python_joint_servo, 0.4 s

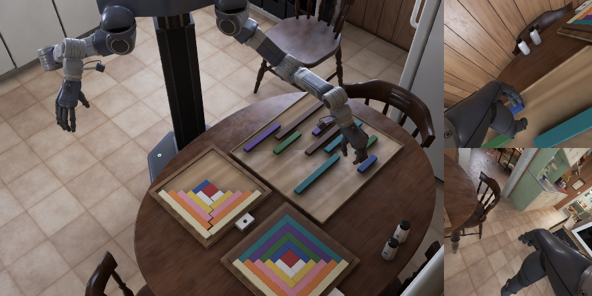R joints 100 75 -55 129 70 -102 43, 332 -400 264, 0 0 -100, 88 -48 0, 96, tips 15 -12 123, 21 106 124, 4 106 125, -13 107 122, -28 104 102. L joints 56 53 -44 62 25 -65 16, 592 527 70, 3 1 -100, -85 -52 -3, 32, tips 15 -24 124, 24 -70 125, 7 -71 125, -10 -40 66, -21 -40 59. Torso joints 514. Base. Camera 1575 -97 1434, -64 10 -76, 21 98 -5
right.servo_j([1.738, 1.315, -0.962, 2.244, 1.218, -1.773, 0.757])
right.gripper.move(0.096)
right.move_thumb(0.015, -0.012, 0.123)
right.move_index(0.021, 0.106, 0.124)
right.move_middle(0.004, 0.106, 0.125)
right.move_ring(-0.013, 0.107, 0.122)
right.move_little(-0.028, 0.104, 0.102)
left.servo_j([0.970, 0.921, -0.771, 1.084, 0.432, -1.135, 0.282])
left.gripper.move(0.032)
left.move_thumb(0.015, -0.024, 0.124)
left.move_index(0.024, -0.070, 0.125)
left.move_middle(0.007, -0.071, 0.125)
left.move_ring(-0.010, -0.040, 0.066)
left.move_little(-0.021, -0.040, 0.059)
torso.move(0.514)
base.move(0.000, 0.000, 0.000)

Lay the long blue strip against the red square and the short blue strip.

left.servo_j([0.936, 1.060, -0.700, 0.754, 0.555, -1.021, 0.081])
left.move_thumb(0.015, -0.023, 0.124)
